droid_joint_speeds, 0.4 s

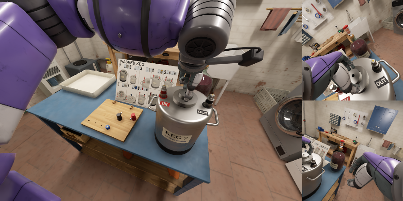R joints 120 95 -61 122 -79 64 -151, 435 -314 392, 17 32 -93, 97 10 21, 20, tips 15 29 125, 24 64 125, 6 64 125, -10 40 66. L joints 143 24 -96 115 74 -85 93, 483 -6 306, 0 -1 -100, -100 -2 0, 53, tips 15 -12 124, 23 -81 125, 6 -81 125, -10 -40 66. Torso joints 398. Base. Head 18 43. Camera 176 26 523, 70 23 -68, 32 -95 0

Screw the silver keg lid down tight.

[0.00, 0.00, 0.00, 0.00, 0.00, 0.00, 0.00, 0.79, 0.000, 0.000, 0.000, 0.000, 0.000, 0.000, 0.000, 0.000, 0.000, 0.000, 0.000, 0.000, 0.13, -0.63, -0.20, -0.67, 0.60, -0.78, 1.52, 0.45, 0.000, 0.000, 0.000, 0.000, 0.000, 0.000, 0.000, 0.000, 0.000, 0.000, 0.000, 0.000, 0.000, 0.000, 0.000, 0.000, 0.00, 0.00]
